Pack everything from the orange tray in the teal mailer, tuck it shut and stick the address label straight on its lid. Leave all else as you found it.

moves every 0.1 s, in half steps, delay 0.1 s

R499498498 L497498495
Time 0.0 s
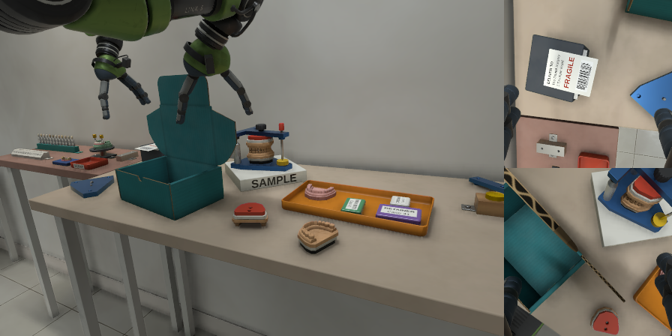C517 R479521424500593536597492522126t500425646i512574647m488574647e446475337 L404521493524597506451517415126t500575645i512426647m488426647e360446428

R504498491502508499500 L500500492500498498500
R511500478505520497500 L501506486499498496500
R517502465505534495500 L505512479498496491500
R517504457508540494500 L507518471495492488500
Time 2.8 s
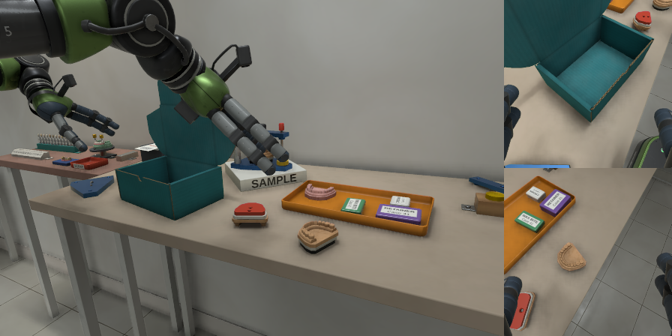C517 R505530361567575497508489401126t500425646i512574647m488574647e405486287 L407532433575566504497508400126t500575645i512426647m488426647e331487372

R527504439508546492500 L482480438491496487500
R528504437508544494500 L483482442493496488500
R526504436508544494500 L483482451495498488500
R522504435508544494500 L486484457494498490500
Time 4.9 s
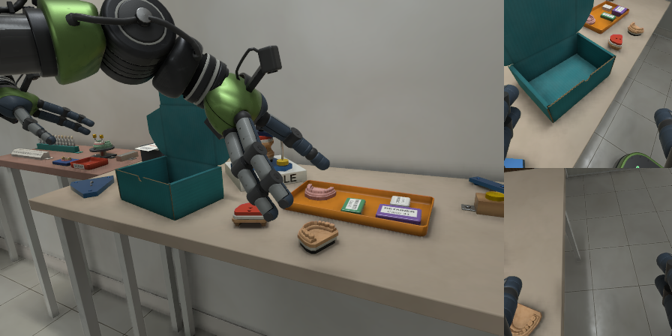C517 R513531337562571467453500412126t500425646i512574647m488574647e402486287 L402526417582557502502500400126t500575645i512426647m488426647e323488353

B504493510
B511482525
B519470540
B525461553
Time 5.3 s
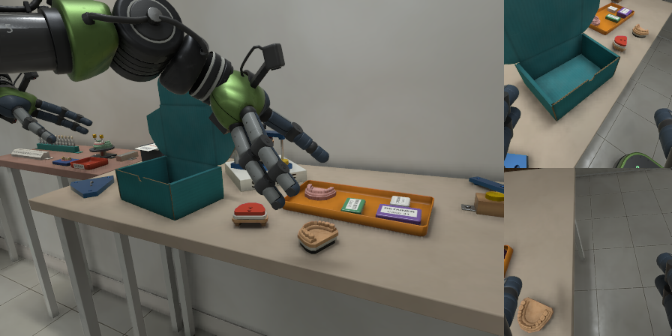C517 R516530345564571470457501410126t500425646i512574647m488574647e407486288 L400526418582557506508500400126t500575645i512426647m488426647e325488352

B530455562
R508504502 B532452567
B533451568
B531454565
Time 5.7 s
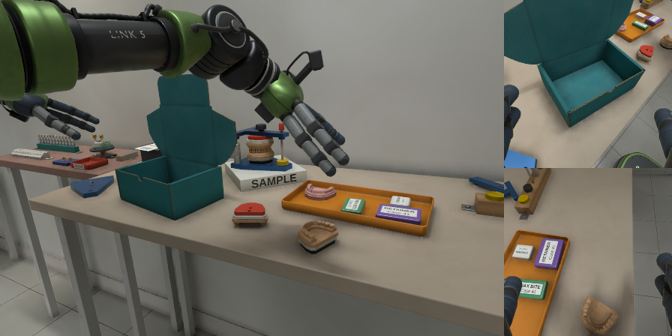C517 R533532375568571483475500403126t500425646i512574647m488574647e433486298 L406526425579557522526500403126t500575645i512426647m488426647e341488346

B527460558
B521468546
B514478532
B507489515
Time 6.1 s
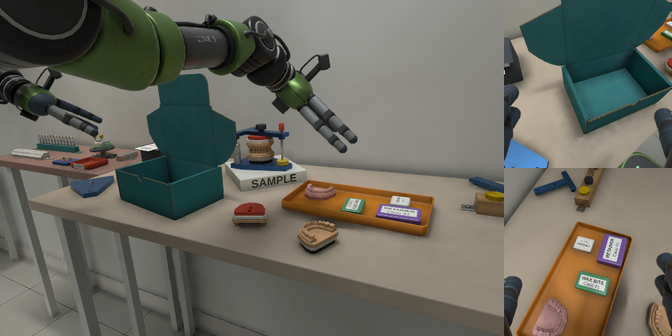C517 R541532403570571494491500400126t500425646i512574647m488574647e456486312 L407526433575557534542500409126t500575645i512426647m488426647e357488343

hold
hold
hold
hold
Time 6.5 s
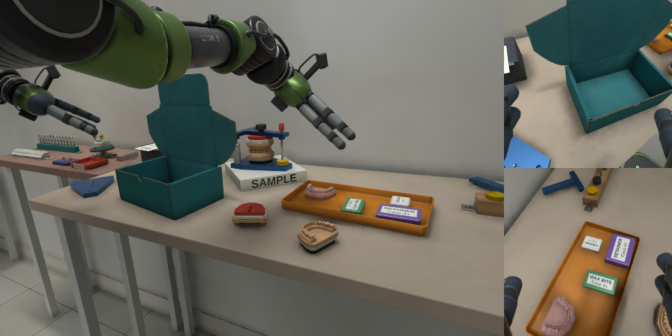C517 R540531405570571495492500400126t500425646i512574647m488574647e459486314 L405526432574557535543500410126t500575645i512426647m488426647e360488343

hold
hold
hold
hold
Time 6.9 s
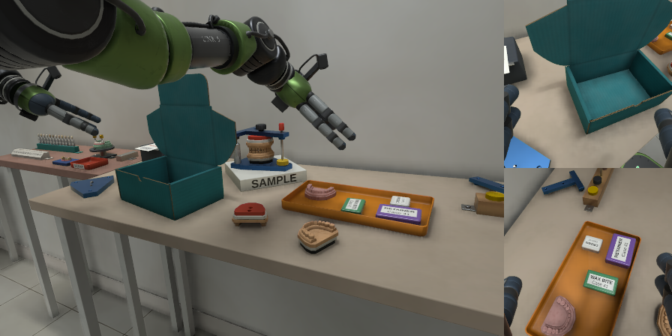C517 R541532406570571495492500400126t500425646i512574647m488574647e459486315 L406526433574557535543500410126t500575645i512426647m488426647e359488343

hold
hold
hold
hold
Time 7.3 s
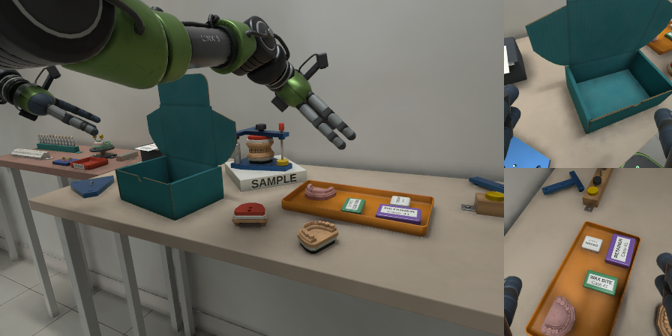C517 R540531405570571495492500400126t500425646i512574647m488574647e459486315 L406526433574557535543500410126t500575645i512426647m488426647e360488343

R503508495497488505500t500506500i500494500m500494500
R506514491493476511500t500512500i500488500m500488500
R509520490490466514500t500511500i500489500m500489500
R509520490490462516500t500511499i500490499m500490499
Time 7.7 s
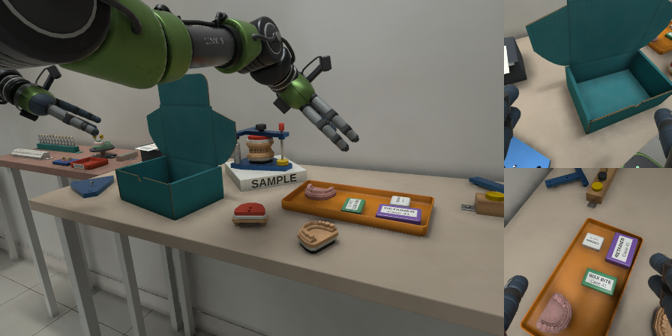C517 R541533405568574499501497400114t500434646i512565647m488565647e458486315 L406526433574557535543500410126t500575645i512426647m488426647e360488343

R509522490490460516500t500511500i500489500m500489500
R510522492489458518500t500511500i500489500m500489500
R510524492489458518500t500512500i500488500m500488500
R512522493489458518500t500511500i500489500m500489500
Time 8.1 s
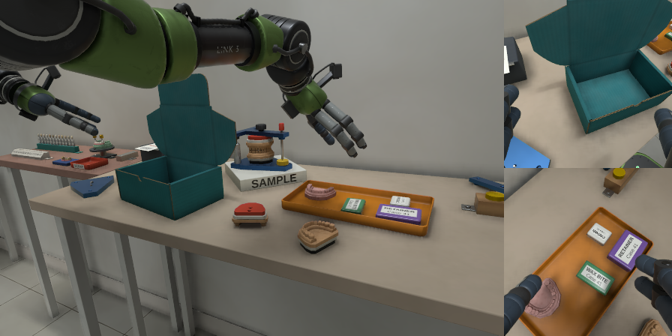C517 R542537403559580508525492403088t500447646i512552647m488552647e456486317 L406526433574557535543500410126t500575645i512426647m488426647e360488343

R512522493490458516500t500511500i500489500m500489500
R510522492490458516500t500512500i500488500m500488500
R510522492489460518500t500511500i500489500m500489500
R511524490488460518500t500508499i500494499m500494499
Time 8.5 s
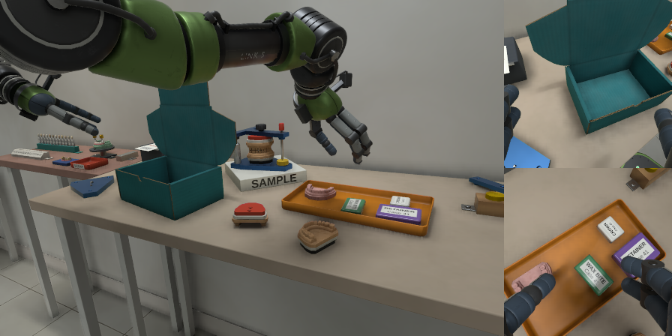C517 R544542403548586517549490413060t500461646i512538647m488538647e458487324 L406526433574557535543500410126t500575645i512426647m488426647e360488343

R511524490488460518500t500503500i500497500m500497500
R511524490488460518500t500508498i500494499m500494499
R511526490489460518500t500517496i500486498m500486498
R511526490489460518500t500503500i500497500m500497500
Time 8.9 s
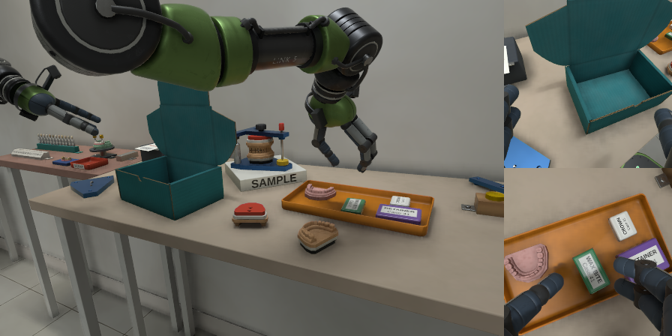C517 R546546402534592520569490428044t500470645i512531646m488531646e466488330 L406526433574557535543500410126t500575645i512426647m488426647e360488343

R510528492489458518500t500494502i500504501m500504501
R510530492488460518500i500507501m500507501
R510534494490464516500
R508536494491472512500
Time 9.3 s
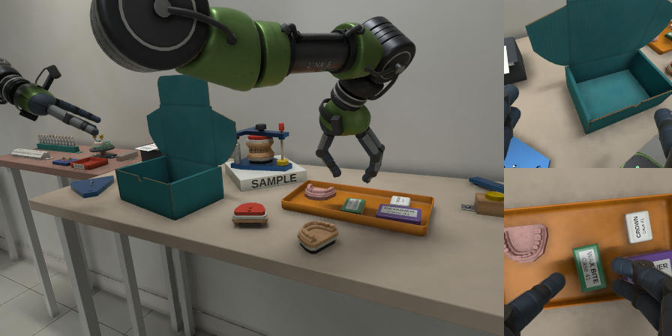C517 R547552400519596520585494448046t500468646i512531646m488531646e476487336 L406526433574557535543500410126t500575645i512426647m488426647e360488343

R503526495494482507500
R499514496497492503500
hold
hold
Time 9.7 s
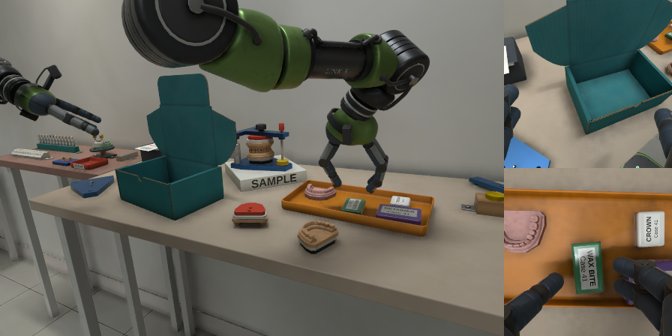C517 R548556400513597519590497457047t500467646i512532646m488532646e483486340 L406526433574557535543500410126t500575645i512426647m488426647e360488343

R498498500
hold
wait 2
R500498500
hold
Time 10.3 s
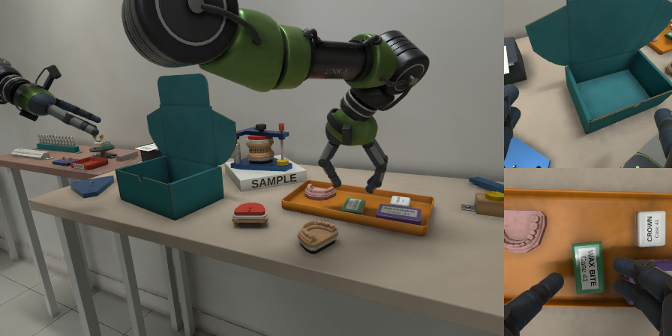C517 R548556400513597519590497457047t500467646i512532646m488532646e483486340 L406526433574557535543500410126t500575645i512426647m488426647e360488343

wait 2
R500516500t500503499i500499500m500499500
R500534500t500506499i500496500m500496500
R500544500t500502500i500499500m500499500
R500542500t500498500i500499500m500499500
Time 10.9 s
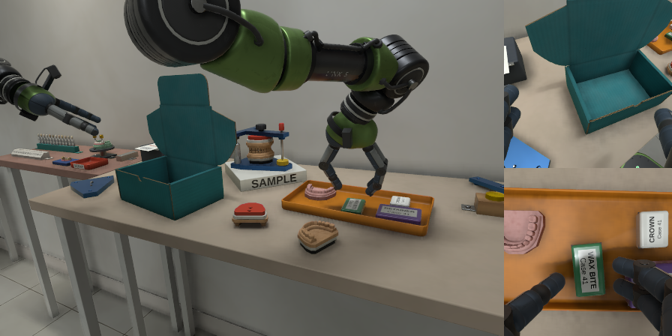C517 R548559400513597519590497457044t500470645i512531646m488531646e484486341 L406526433574557535543500410126t500575645i512426647m488426647e360488343

R500540498
R499536498t500498500
R499524498
hold
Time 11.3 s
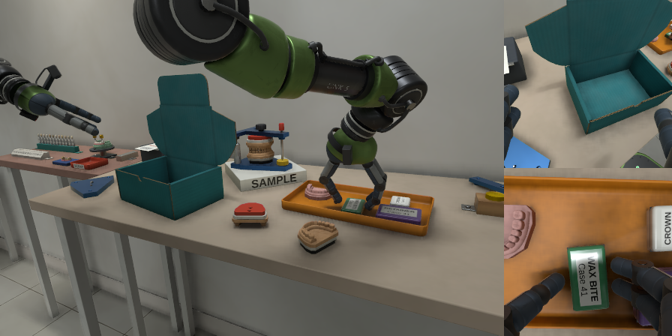C517 R548566400512597519590497457045t500468645i512530646m488530646e486486342 L406526433574557535543500410126t500575645i512426647m488426647e360488343

hold
hold
Rt500504500i500496500m500496500
Rt500505500i500495500m500495500
Ri500495500
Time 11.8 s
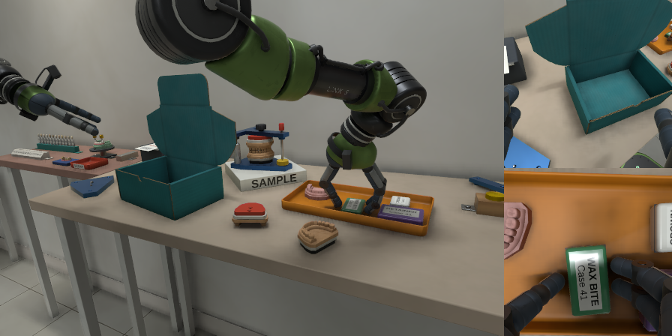C517 R548568400513597519590497457043t500469645i512530646m488530646e486486342 L406526433574557535543500410126t500575645i512426647m488426647e360488343

Rt500505500i500495500m500495500
Rt500499500i500501500
Rt500501500i500499500m500499500
Rt500505499i500496499m500497499
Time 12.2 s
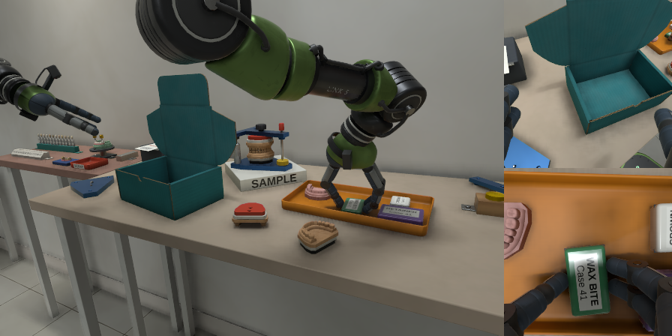C517 R549568400513597519590497457036t500472646i512526647m488526647e486486342 L406526433574557535543500410126t500575645i512426647m488426647e360488343

Rt500510497i500493498m500494498
R499498498t500512497i500491498m500492498
R499484498
R499468498i500491498m500492498
R498456500
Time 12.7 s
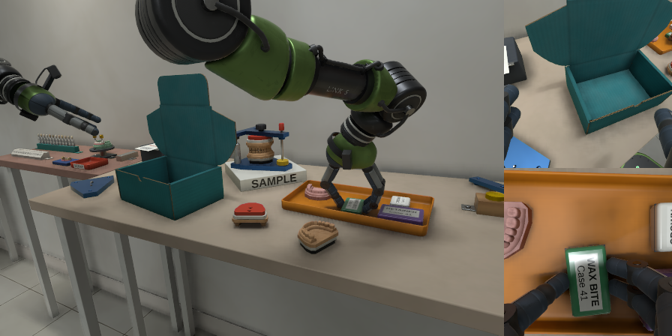C517 R548567400512597519590497457034t500474645i512526647m488526646e486486342 L406526433574557535543500410126t500575645i512426647m488426647e360488343

R498454500
R498468500
hold
R499494498
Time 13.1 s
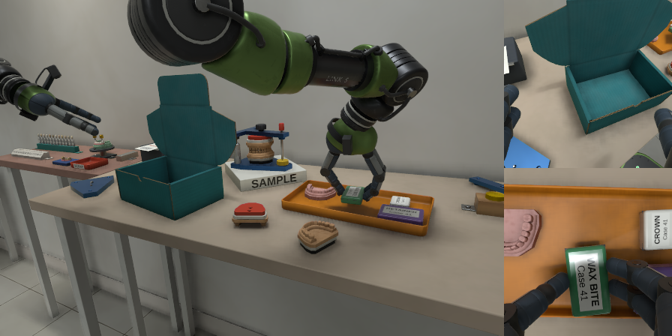C517 R548560400513597519590497457034t500474645i512526647m488526646e484486341 L406526433574557535543500410126t500575645i512426647m488426647e360488343

hold
hold
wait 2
R488478499
R473456500500498500500
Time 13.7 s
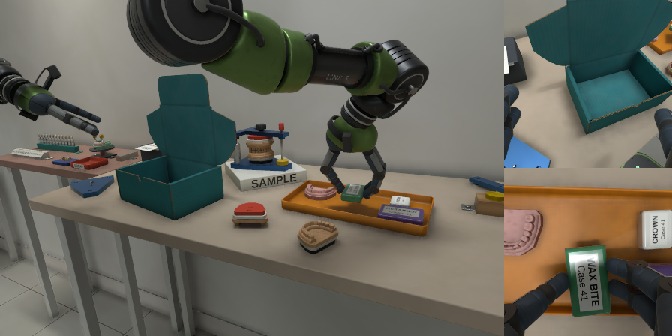C517 R548560400513597519590497457034t500474645i512526647m488526646e484486341 L406526433574557535543500410126t500575645i512426647m488426647e360488343

R442436500498494500500
R415426502498490501500
R392426503498486501500
R382428502498486501500
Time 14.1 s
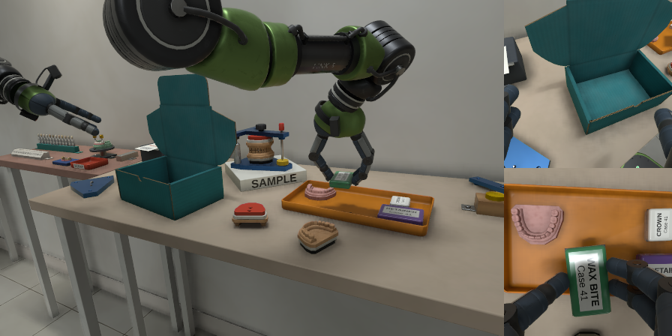C517 R540551401512598519591496459034t500474645i512526647m488526646e477487337 L406526433574557535543500410126t500575645i512426647m488426647e360488343

R376432501498486501500
R376436503498486501500
R373440504500484502500
R373442506500484502500
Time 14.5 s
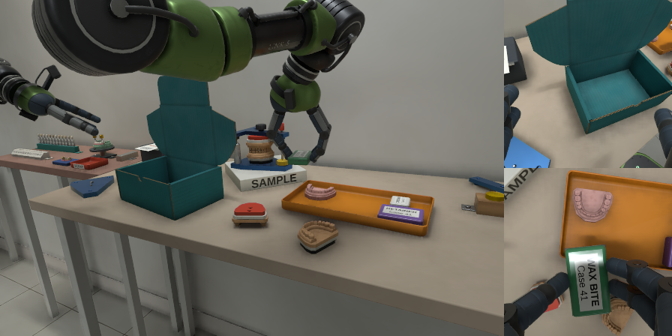C517 R520539402510598518594496467034t500474645i512526647m488526646e465488329 L406526433574557535543500410126t500575645i512426647m488426647e360488343

R372446508500486502500
R372452510500486502500
R371460516501486502500
R369470522501486502500
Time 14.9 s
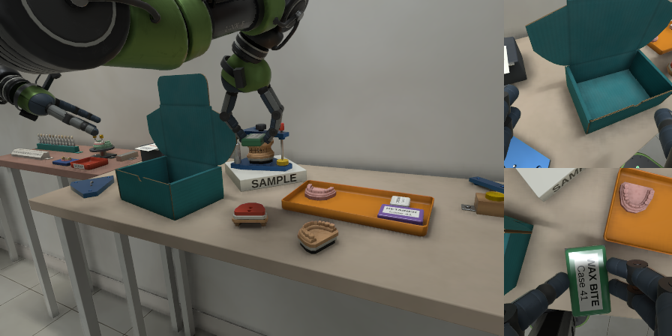C517 R498530403509598518597496476034t500474645i512526647m488526646e460486320 L406526433574557535543500410126t500575645i512426647m488426647e360488343

R369484532501488502500
R369498540501490502500
R375518550501492502500
R381534558504494501500
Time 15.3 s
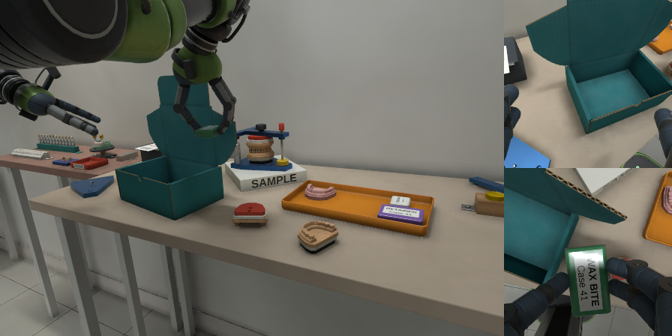C517 R475526408507598518598496483034t500474645i512526647m488526646e463486314 L406526433574557535543500410126t500575645i512426647m488426647e360488343

R392552564
R399566568
R409578570
R417588570504500501500
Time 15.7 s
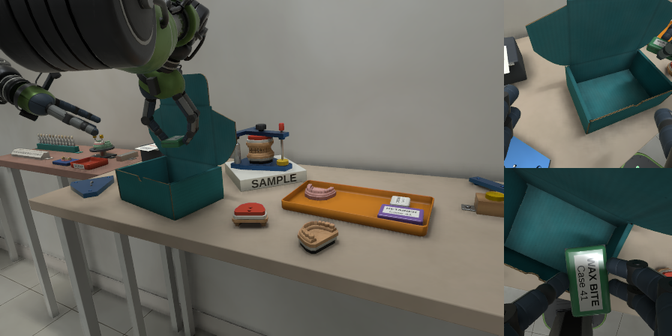C517 R456534419507598520599496485034t500474645i512526647m488526646e468487319 L406526433574557535543500410126t500575645i512426647m488426647e360488343

R428598567
R437604563504502501500
R451608550
R464606539
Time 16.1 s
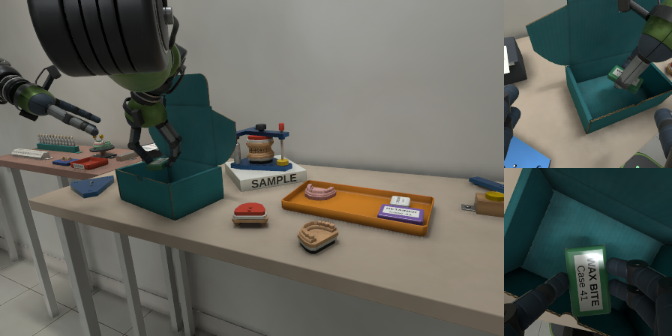C517 R442550430507598520599496485034t500474645i512526647m488526646e469488331 L406526433574557535543500410126t500575645i512426647m488426647e360488343

R480590522
R491566510
R498538501
hold
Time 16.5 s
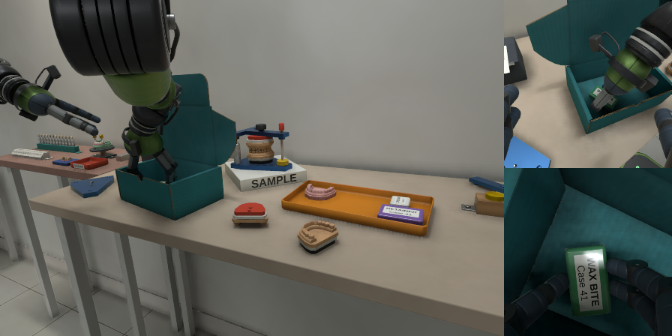C517 R437566436507598521599496484034t500474645i512526647m488526646e467487339 L406526433574557535543500410126t500575645i512426647m488426647e360488343

hold
hold
hold
Rt500505499i500495499m500496499
Rt500500501i500499500m500499500
